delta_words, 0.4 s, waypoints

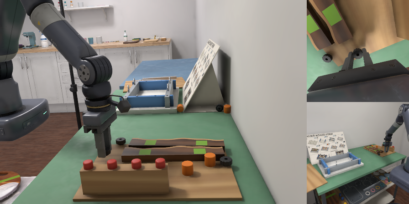R -157 336 702, 0 100 1, -25 1 -97, 29. Base. Camera 379, -2 28 96, 100 7 0

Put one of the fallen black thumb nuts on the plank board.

R down 6 ccw 1 close 28 B500500501
